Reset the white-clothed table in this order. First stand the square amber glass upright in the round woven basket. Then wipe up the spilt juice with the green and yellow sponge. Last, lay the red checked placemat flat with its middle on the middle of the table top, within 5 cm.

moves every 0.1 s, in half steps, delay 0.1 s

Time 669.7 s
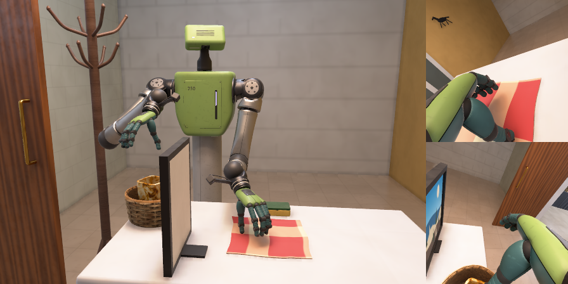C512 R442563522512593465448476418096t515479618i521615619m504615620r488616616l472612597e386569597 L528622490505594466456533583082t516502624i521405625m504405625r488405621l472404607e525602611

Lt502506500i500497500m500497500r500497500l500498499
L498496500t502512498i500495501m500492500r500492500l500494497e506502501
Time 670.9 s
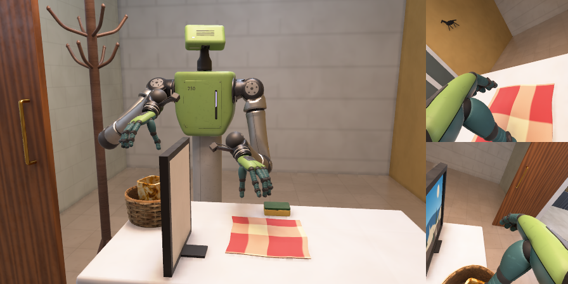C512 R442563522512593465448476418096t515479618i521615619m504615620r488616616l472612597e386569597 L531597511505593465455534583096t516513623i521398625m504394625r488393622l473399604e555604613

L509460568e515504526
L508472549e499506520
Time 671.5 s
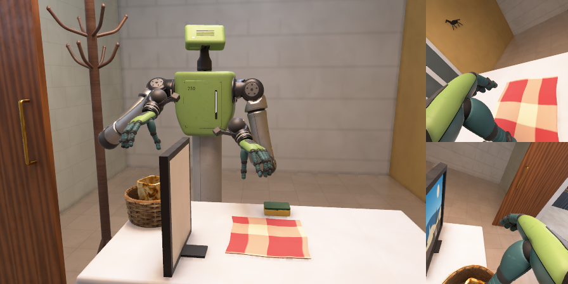C512 R442563522512593465448476418096t515479618i521615619m504615620r488616616l472612597e386569597 L533588527505594465455533583096t516513623i521398625m504394625r488393622l473399604e558605620

L500500498500500502500
hold
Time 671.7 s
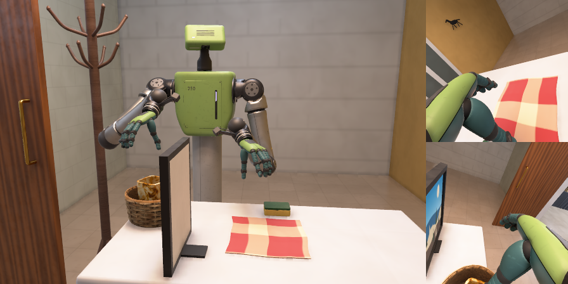C512 R442563522512593465448476418096t515479618i521615619m504615620r488616616l472612597e386569597 L533588527505594465455533583096t516513623i521398625m504394625r488393622l473399604e558605620

L500500500
hold
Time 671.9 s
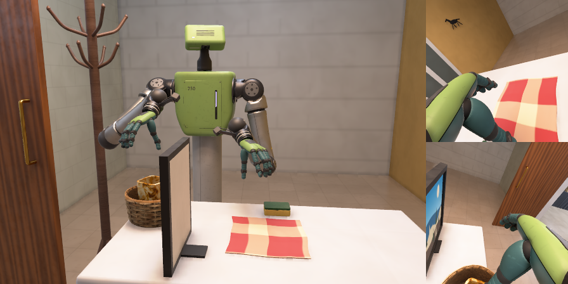C512 R442563522512593465448476418096t515479618i521615619m504615620r488616616l472612597e386569597 L533588527505594465455533583096t516513623i521398625m504394625r488393622l473399604e558605620

hold
hold
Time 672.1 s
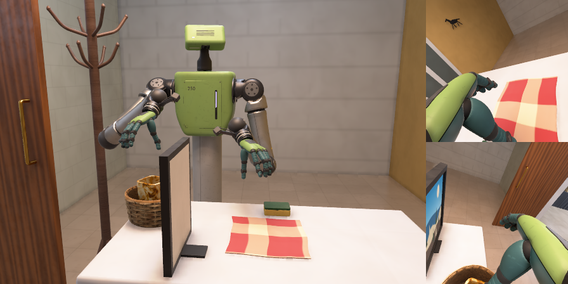C512 R442563522512593465448476418096t515479618i521615619m504615620r488616616l472612597e386569597 L533588527505594465455533583096t516513623i521398625m504394625r488393622l473399604e558605620

hold
hold
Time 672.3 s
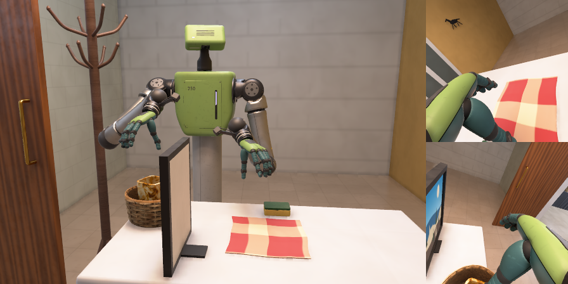C512 R442563522512593465448476418096t515479618i521615619m504615620r488616616l472612597e386569597 L533588527505594465455533583096t516513623i521398625m504394625r488393622l473399604e558605620

hold
hold
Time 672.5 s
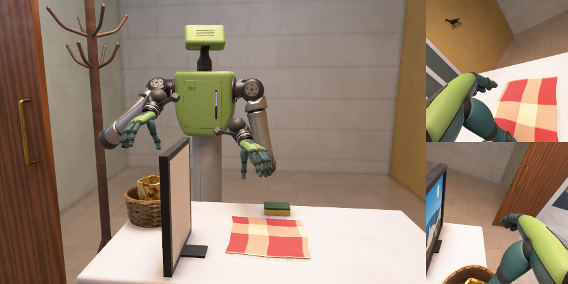C512 R442563522512593465448476418096t515479618i521615619m504615620r488616616l472612597e386569597 L533588527505594465455533583096t516513623i521398625m504394625r488393622l473399604e558605620

hold
hold
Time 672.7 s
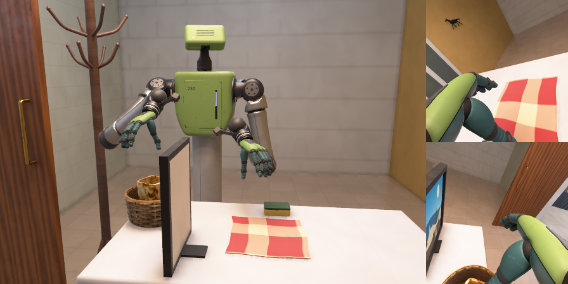C512 R442563522512593465448476418096t515479618i521615619m504615620r488616616l472612597e386569597 L533588527505594465455533583096t516513623i521398625m504394625r488393622l473399604e558605620

hold
hold
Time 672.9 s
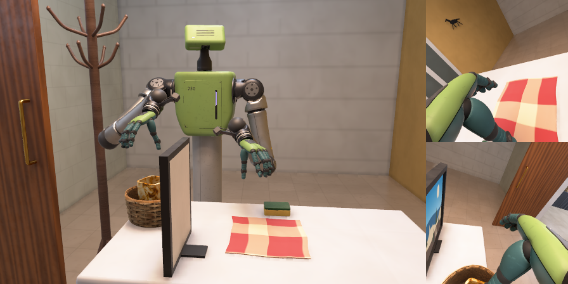C512 R442563522512593465448476418096t515479618i521615619m504615620r488616616l472612597e386569597 L533588527505594465455533583096t516513623i521398625m504394625r488393622l473398604e558605620

hold
hold
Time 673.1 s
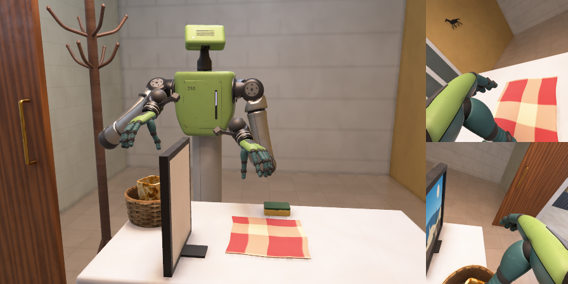C512 R442563522512593465448476418096t515479618i521615619m504615620r488616616l472612597e386569597 L533588527505594465455533583096t516513623i521398625m504394625r488393622l473398604e558605620

hold
hold
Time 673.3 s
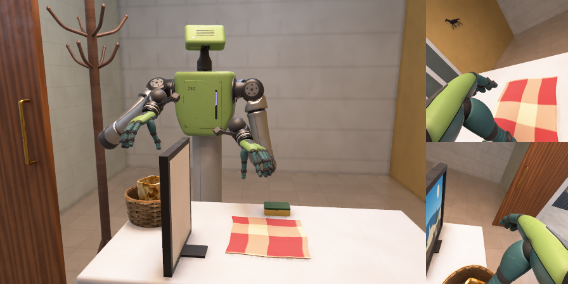C512 R442563522512593465448476418096t515479618i521615619m504615620r488616616l472612597e386569597 L533588527505594465455533583096t516513623i521398625m504394625r488393622l473398604e558605620

hold
hold
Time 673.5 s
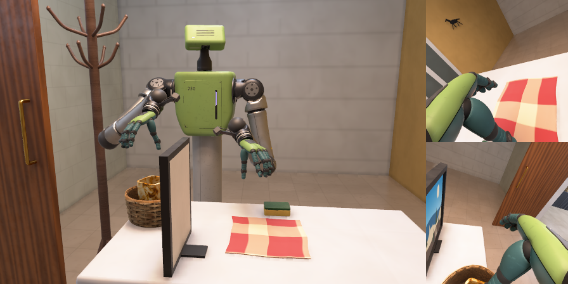C512 R442563522512593465448476418096t515479618i521615619m504615620r488616616l472612597e386569597 L533588527505594465455533583096t516513623i521398625m504394625r488393622l473398604e558605620

hold
hold
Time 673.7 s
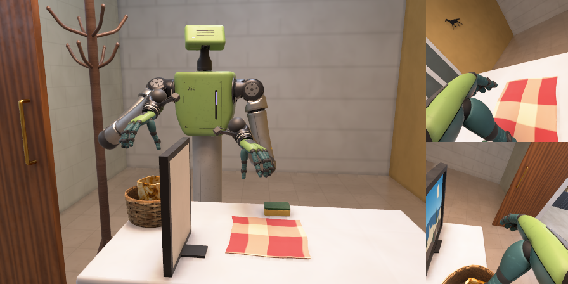C512 R442563522512593465448476418096t515479618i521615619m504615620r488616616l472612597e386569597 L533588527505594465455533583096t516513623i521398625m504394625r488393622l473398604e558605620

hold
hold
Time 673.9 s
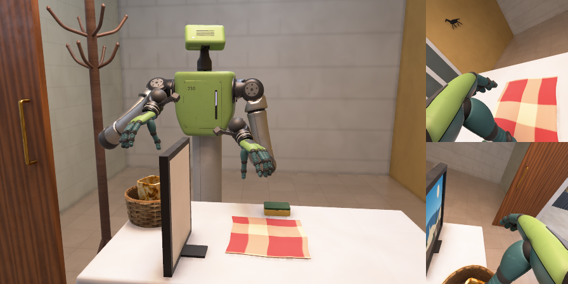C512 R442563522512593465448476418096t515479618i521615619m504615620r488616616l472612597e386569597 L533588527505594465455533583096t516513623i521398625m504394625r488393622l473398604e558605620

hold
hold
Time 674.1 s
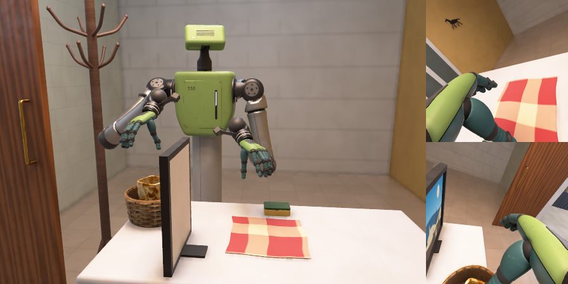C512 R442563522512593465448476418096t515479618i521615619m504615620r488616616l472612597e386569597 L533588527505594465455533583096t516513623i521398625m504394625r488393622l473398604e558605620

hold
hold
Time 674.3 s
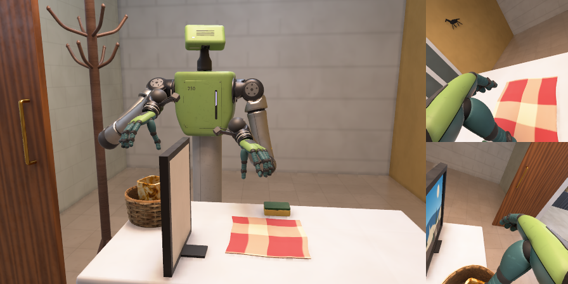C512 R442563522512593465448476418096t515479618i521615619m504615620r488616616l472612597e386569597 L533588527505594465455533583096t516513623i521398625m504394625r488393622l473398603e558605620

hold
hold
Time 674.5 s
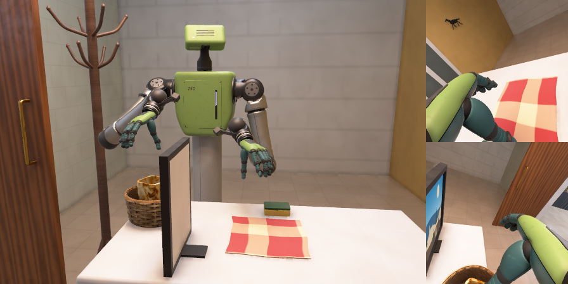C512 R442563522512593465448476418096t515479618i521615619m504615620r488616616l472612597e386569597 L533588527505594465455533583096t516513623i521398625m504394625r488393622l473398603e558605620

hold
hold
